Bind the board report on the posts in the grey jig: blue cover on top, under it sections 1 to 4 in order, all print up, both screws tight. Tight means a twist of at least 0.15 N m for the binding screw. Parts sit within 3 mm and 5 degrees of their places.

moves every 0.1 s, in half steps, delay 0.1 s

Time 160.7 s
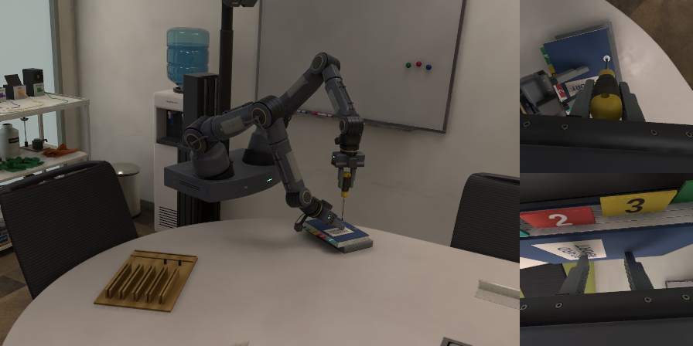C518 R582697716569558543447500585046e511590695 L588664730500600500599500512031e568563793

L498506502500624500500
L500506502500624502500
L499506504500626500500
L499506504500626500500
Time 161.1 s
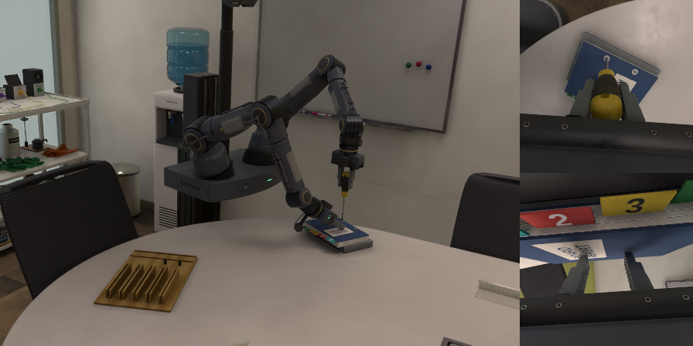C518 R582697716569558543448500585046e511590695 L587665731500600500571500430031e574566797

L499506504500624500500
L501506504500624500500
L501506504500624500500
L501506504500624500500e534534518
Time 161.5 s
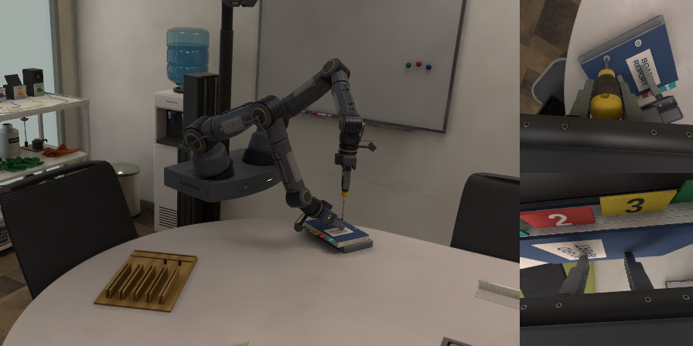C518 R582697716569558543447500585046e511590695 L587665731501600500489500401031e579570800

L503506504500626500500
L504506501500616502500
L504506501500574502500
hold
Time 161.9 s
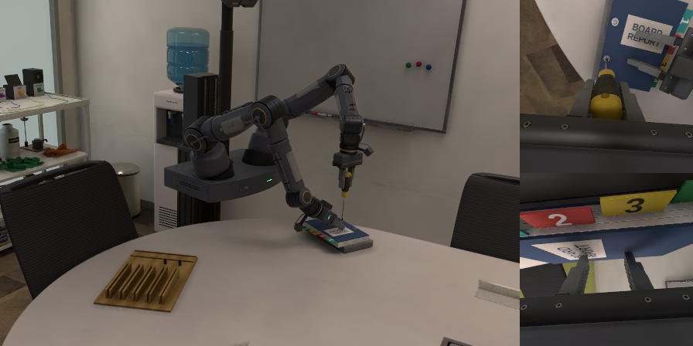C518 R582697716569558543447500585046e511591695 L588665731500600500417500445031e585575803

hold
hold
L500500502500496500500
L500494502500488500500
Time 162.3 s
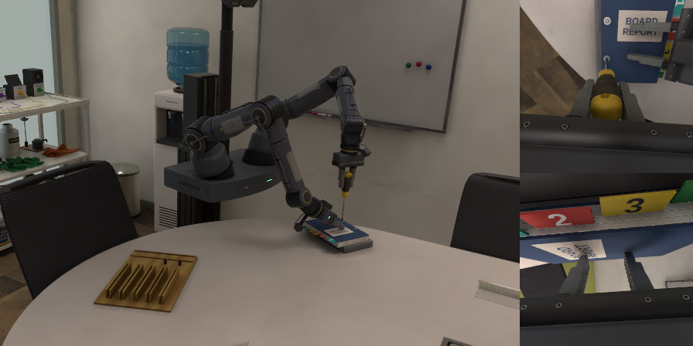C518 R582697716569558543447500585046e511591695 L588665731500600500411500454031e585576804

L498490500500486498500
L498488500500482498500
L498492500500446500500
L498496500500406500500
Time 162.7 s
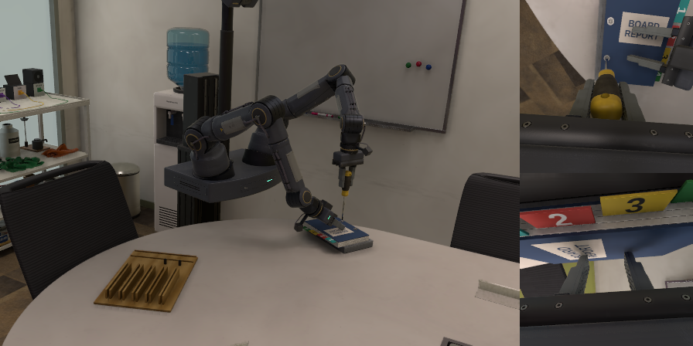C518 R582697716569558543447500585046e511590695 L588663731500600500417500445031e584575804

L498496500500384500500
L498496500500380500500
L498498498500380500500
L498500498500382500500
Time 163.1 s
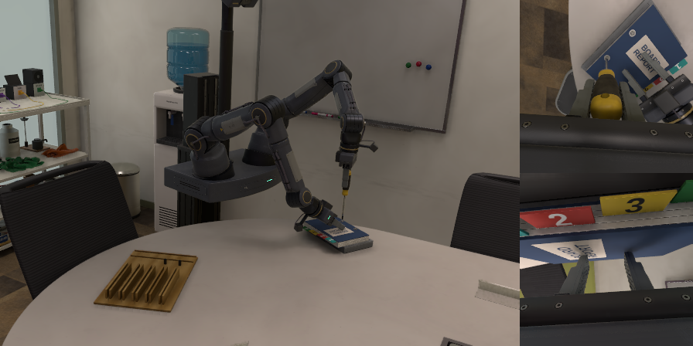C518 R582697716569558543447500585046e511590695 L588663731500600500480500402031e580570802

R498508500 L498498500500380500500
L498498500500380500500
R496506501 L498498498500380500500
L498498498500380500500
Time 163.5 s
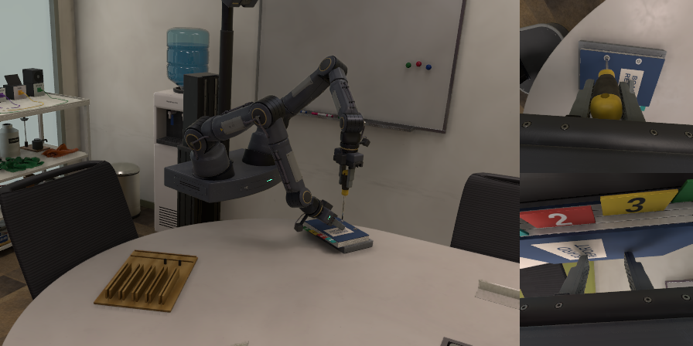C518 R583697716569558543447500585046e511591695 L588663731500600500563500423031e574566798

R498506500 L500498500500378500500
L500498500500380500500
L500498500500378500500
L500498500500380500500
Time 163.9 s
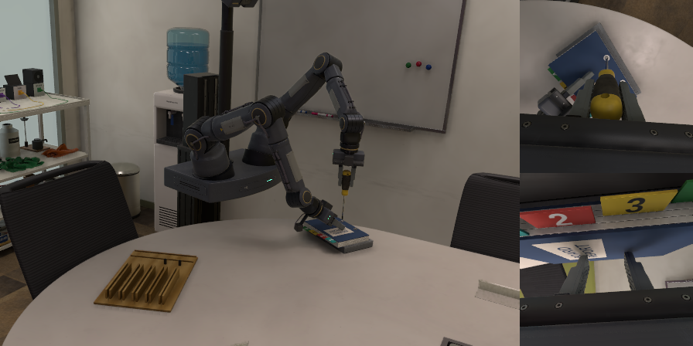C518 R583697716569558543447500585046e511590695 L588663731500600500600500500031e568563795

L500500500500382500500
L500500500500382500500
L500498500500380500500
L501498504498378500500
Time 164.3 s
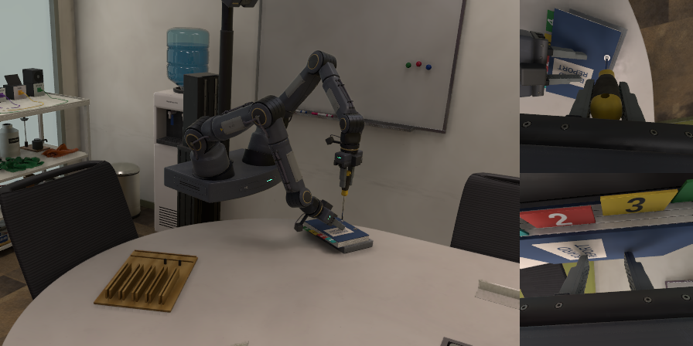C518 R583697716569558543447500585046e511590696 L588663730500600500563500577031e562560790

L501498504498378500500e478494484
L500498502500380500500
L503500504500382502500
L498500502500382500500
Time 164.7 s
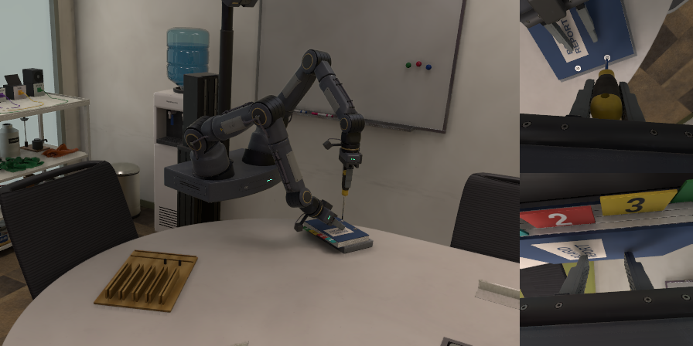C518 R583697716569558543447500585046e511590695 L588663731500600500478500598031e556559786

L499498504500382500500
L497498505500382500500
L496502503500382500500
L496506503500380500500
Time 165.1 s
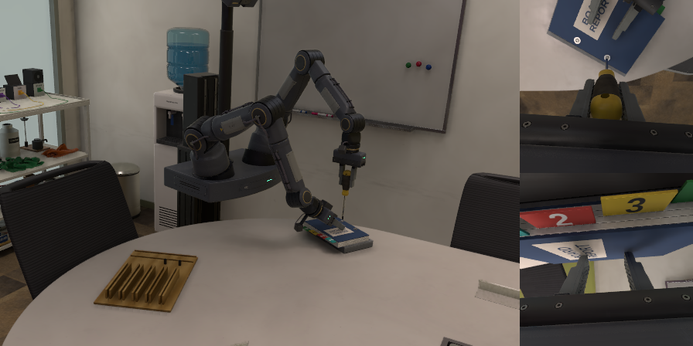C518 R582697716569558543447500585046e511590695 L588663731500600500411500546031e549558781

L498506502500382500500
L498508502500386500500
L498506502500428500500
L498504502500476498500
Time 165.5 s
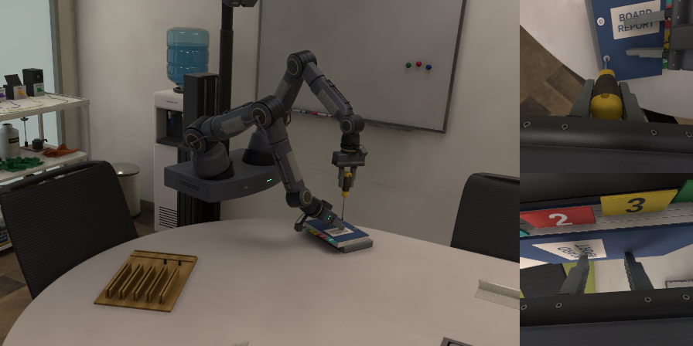C518 R582697716569558543447500585046e511590695 L588664731499600500408499461031e542560775

L498502502
hold
L500502502500510500500
L500504502500550500500
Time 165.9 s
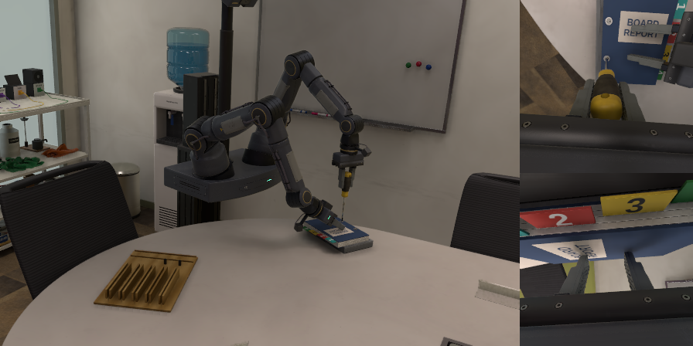C518 R582697716569558543447500585046e511590695 L588665731500600500413500451031e540560774

L502504502500596500500
L502504500500620500500
L502504500500626500500
L500504502498626498500
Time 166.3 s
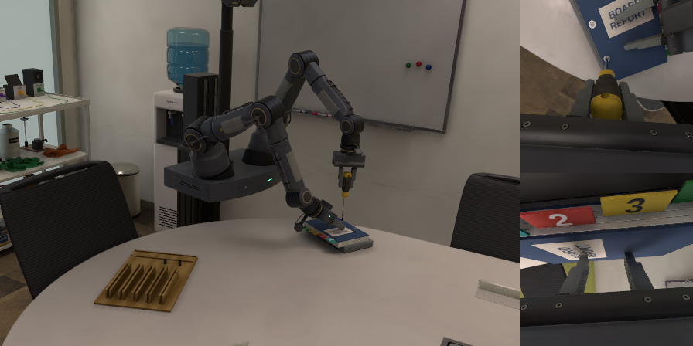C518 R582697716569558543447500585046e511591695 L588665731500600500400500505031e545559777

L502506500498624500500
L500506498500624500500
L502506500498622500500
L500504500498626500500
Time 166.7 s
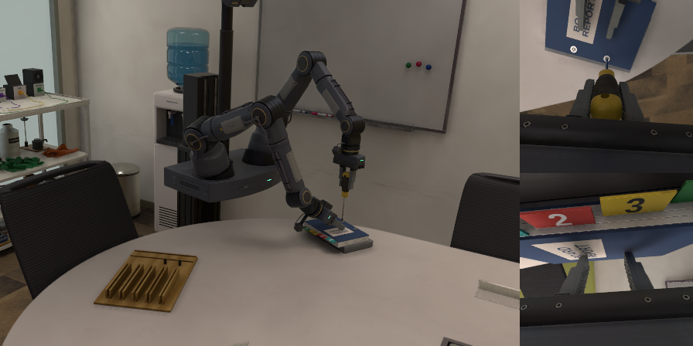C518 R582697716569558543447500585046e511591695 L588665731500600501441499581031e553559783

L500504500498626500500
L496504501498624498500
L496504501498626498500
L498504498500624500500
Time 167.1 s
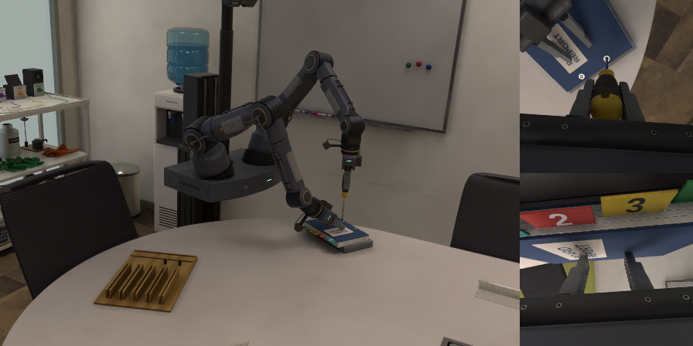C518 R583697716569558543447500585046e511591695 L588665731500600500527500596031e560560788

L498504500500624500500
L496504503498624500500
L496504503498626500500
L496504503500626500500
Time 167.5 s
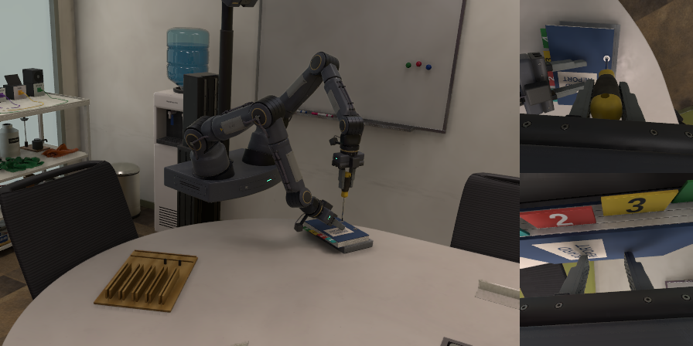C518 R582697716569558543447500585046e511591695 L588665731500600500592500539031e566562792

L496504503500626500500
L496504503500626500500e539524521
L498504502500620500500
L498504502500592500500
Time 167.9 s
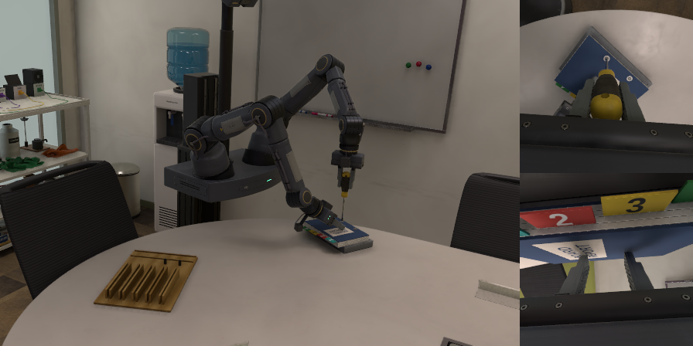C518 R582697716569558543447500585046e511591695 L587665731501600500588499452031e573565796

L498504502500562500500
L498504502500548500500
L500504502500544502500
L498504502500546500500
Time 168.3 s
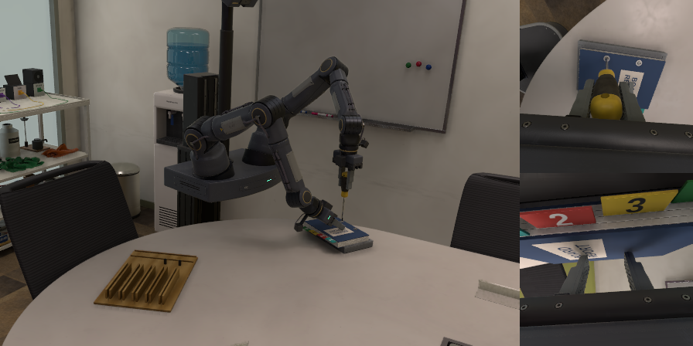C518 R582697716569558543447500585046e511590695 L587665731501600500554500416031e576568799

L498504502500546500500
L498504502500544500500
L502504502500544502500
L498504502500544500500
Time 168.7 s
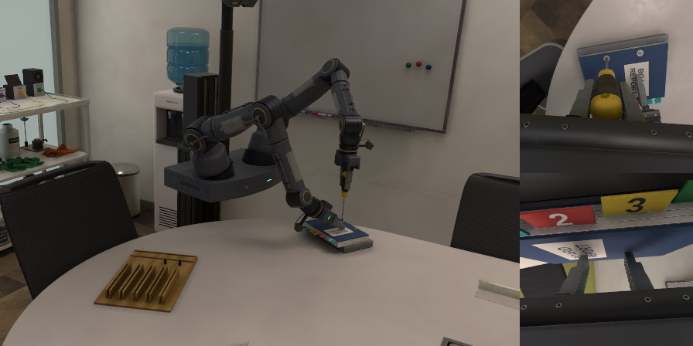C518 R582697716569558543447500585046e511590695 L587665731501600500526500403031e578569800

L498504502500544500500
L500504502500546500500
L502504502500544502500
L500504502500544500500
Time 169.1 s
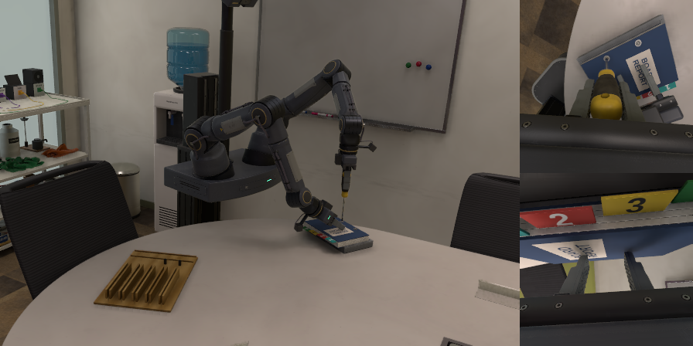C518 R582697716569558543447500585046e511590695 L587665731500600500496500400031e580571801

L499504504498546498500
L501504504498544500500
L500504502500544500500
L500504500502546500500
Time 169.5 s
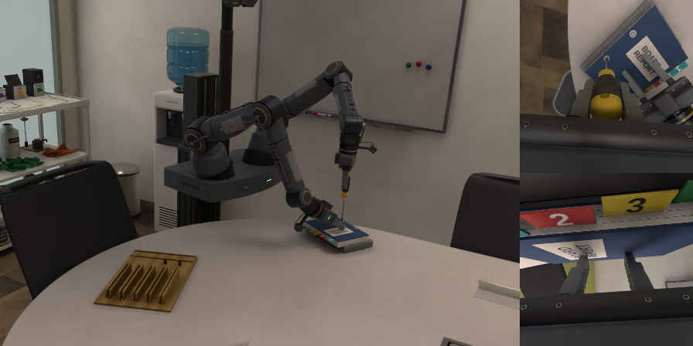C518 R582697716569558543447500585046e511590695 L588665731500600499467499405031e582572802

L500504502500544500500
L500504502500544500500
L500504502500546500500
L500504502500546500500
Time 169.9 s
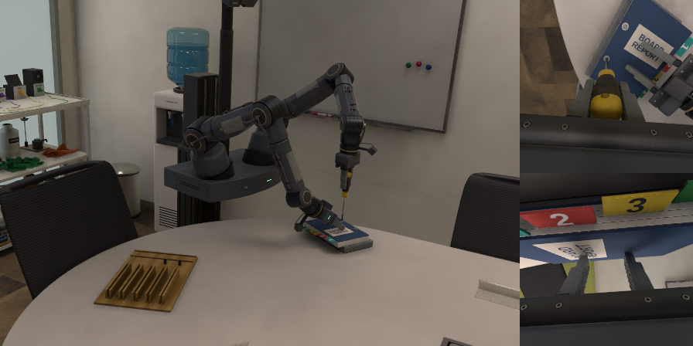C518 R583697716569558543447500585046e511590695 L588665731500600500441500419031e583573803

L498498500500488500500
hold
hold
hold
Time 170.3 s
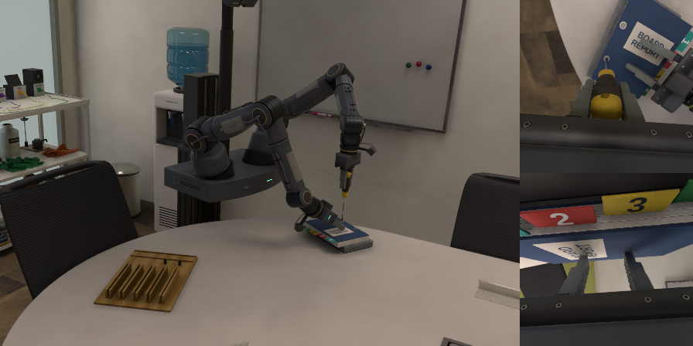C518 R583697716569558543447500585046e511590695 L588665731500600500440500420031e583573803

hold
R495486507505500493500 L498486500500500500500
R492460514511500482500 L498474500500494500500
R490426522519500470500 L500474500500474500500
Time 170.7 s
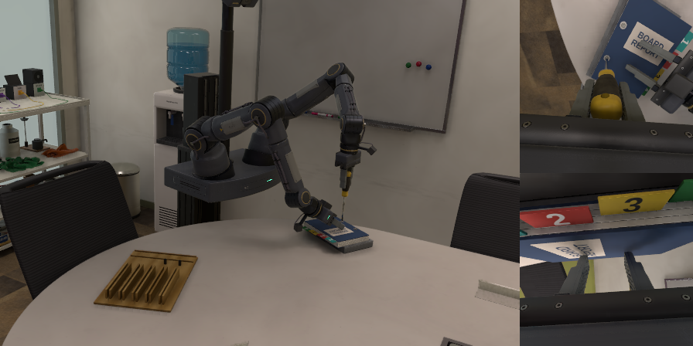C518 R582695717571555544447500585046e510591695 L588663731500600500440500420031e583573803

R487406527523500463500 L498484502500454500500
R485390529526500456500 L498490502500436500500
R487390529526500456500e464496472 L498490500500424500500
R495412527522500465500e483502485 L500490500500418500500
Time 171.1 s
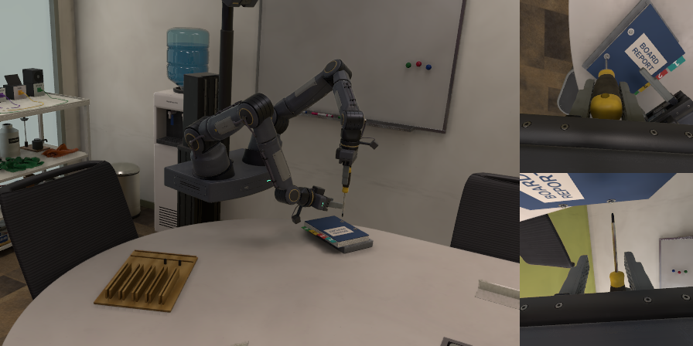C518 R580675723582525550448500585046e501588688 L588660731500600500473500404031e580570803

R509440527515500475500 L500492502500416500500
R526472528509500486500 L500492502500424500500
R536490530 L498490502500432500500
R536500528 L498492502500450500500
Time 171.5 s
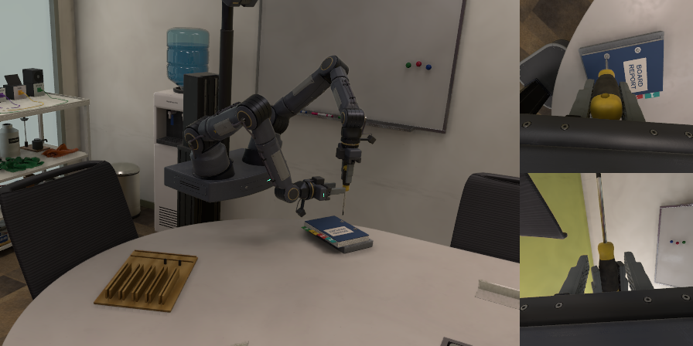C518 R582664728585508552448500585046e500589686 L588659731500600500526500403031e577566802

R531500524 L498496500500464500500
R519500513 L496498503500482498500
hold
L498498500500500500500
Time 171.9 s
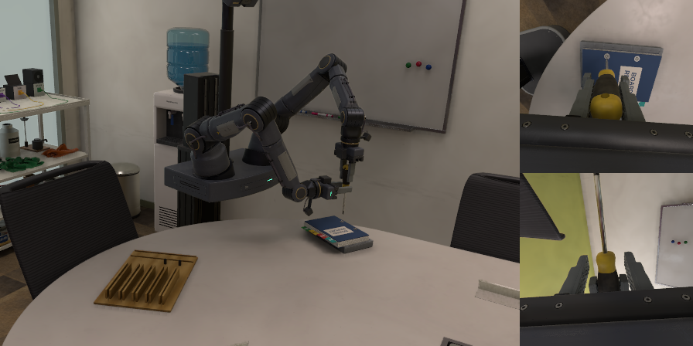C518 R589664732585507552448500585046e504591688 L588658731500600500552499414031e574565801

hold
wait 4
R496498501
hold
hold
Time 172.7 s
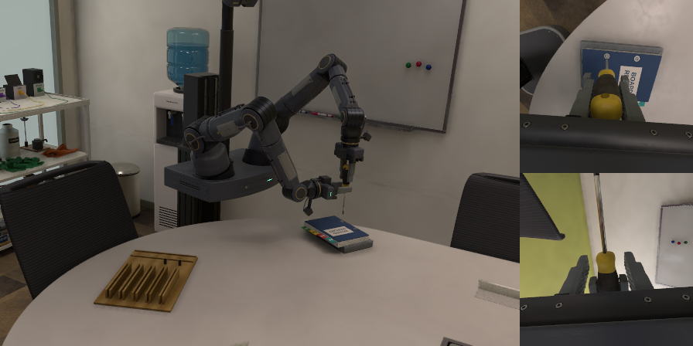C518 R589664732585507552448500585046e504591688 L588658731500600500552500414031e575565801

hold
R498500502500500500460
R498500502500500498460
R498498502500500498460
R498498500500500500500
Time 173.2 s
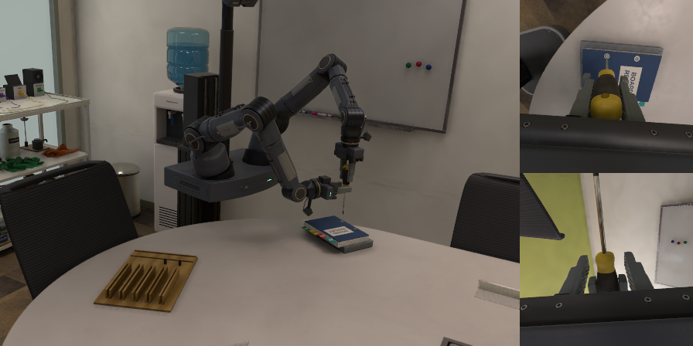C518 R588664732585507552448500585046e504591688 L588658731500600500552500414031e575565801

R498498500500500500460
R498500500500500500472
R498500502
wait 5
L498498500500500500521
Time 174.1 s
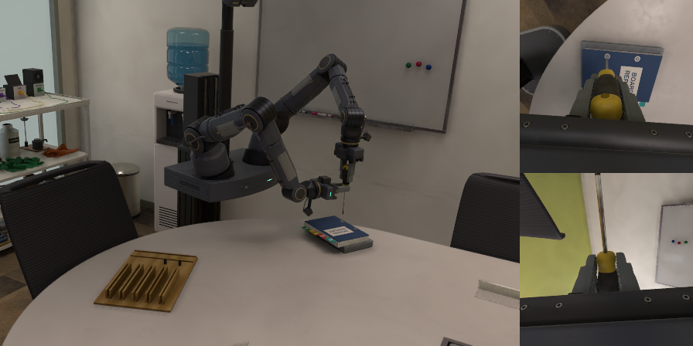C518 R589664732585507552448500585025e504591688 L588658731500600500552500414031e575565801

hold
hold
hold
hold
hold
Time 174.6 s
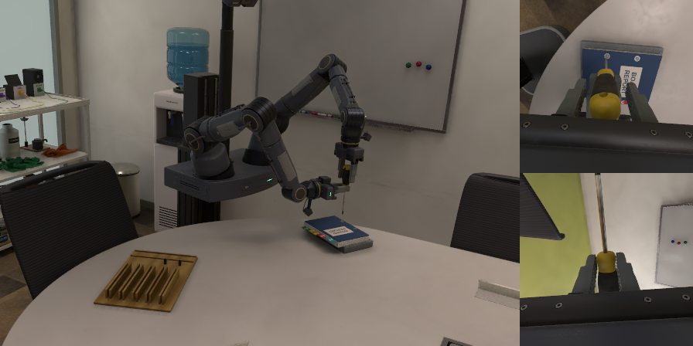C518 R588665732585507552448500585025e504591688 L588658731500600500552500414052e575565801

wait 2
L498480502
L498458500
L498432500
R494496499500498502500 L498418500
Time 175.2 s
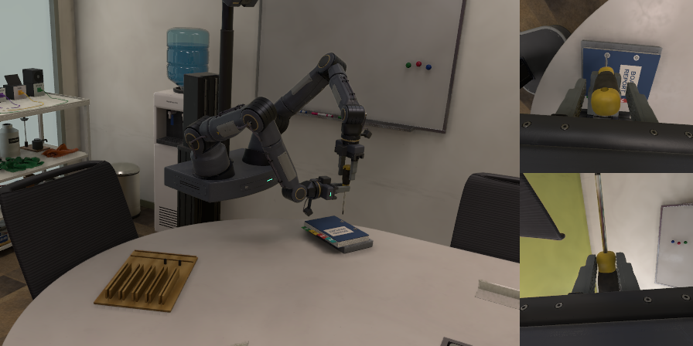C518 R589664732585507552448500585025e504591688 L588655731500600500552500414052e574563802

R478494492497496507500 L498412502
R455490480493494516500 L498418502
R426486468491490526500 L498434500
R404480460488484533500 L496456501
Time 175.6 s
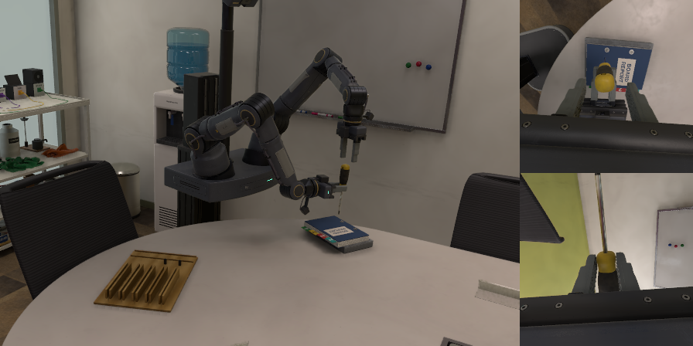C518 R584664730583513554446499584025e500586688 L588636731500600500552500414052e570559806

R391478454487482537500e433408533 L498478502
R384478449485482540500e433412544 L498492502
R388484447481480540500e446430545
R397494443477476539500
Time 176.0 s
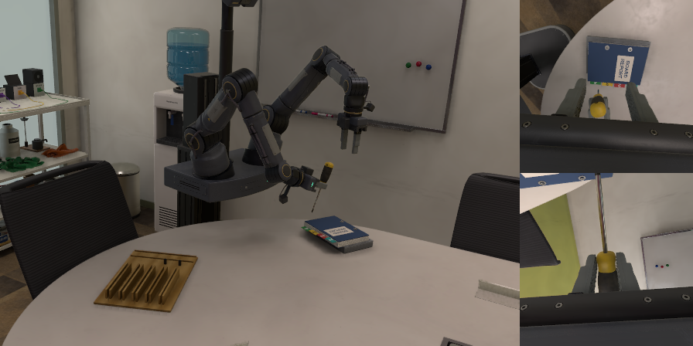C518 R562659720570538560438491578025e486567694 L588630731500600500552500414052e568558806

R416508443472472534500
R431524440467466529500
R453538438462462524500
R471552434457456521500
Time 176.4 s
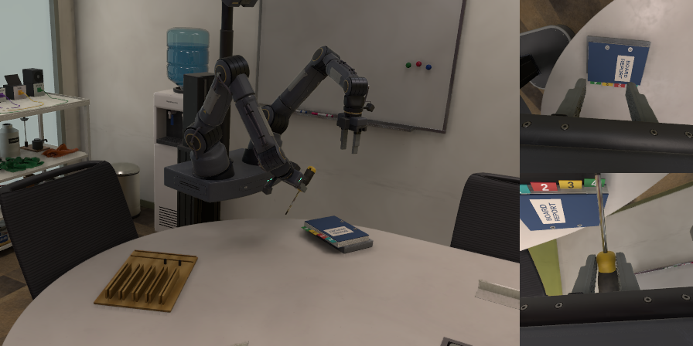C518 R544661707545565561426489566025e481560701 L588630731500600500552500414052e568558806

R490570431452448515500
R508584427449442510500
R526596424444438507500
R536598424444436503500
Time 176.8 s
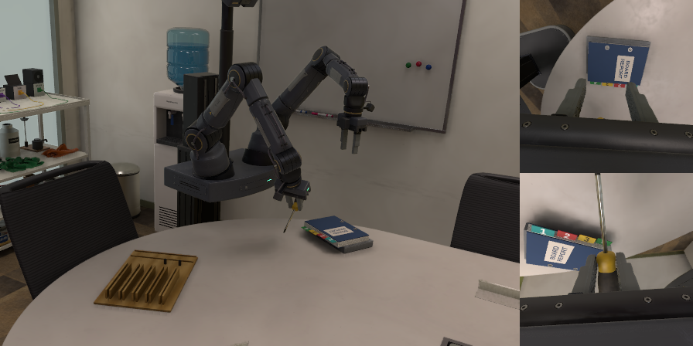C518 R541675692516587546408497538025e493566702 L588630731500600500552500414052e568558806

R540596425443436501500
R538586432449444502500
R529568451462458501500
R520552468475472499500
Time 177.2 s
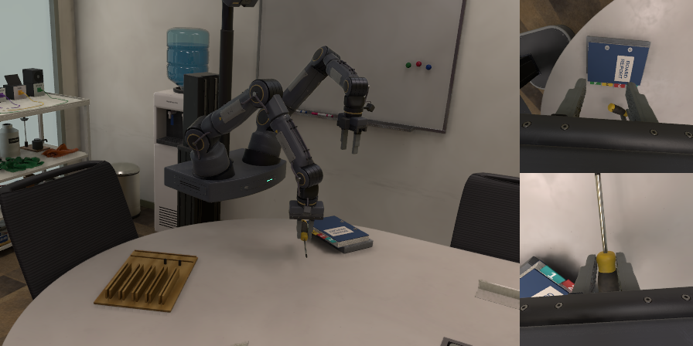C518 R549695676501599512400501494025e510578705 L588630731500600500552500414052e568558806

R511538484485484499500 L498498500
R504532491494492499500
R502528498
R498528502
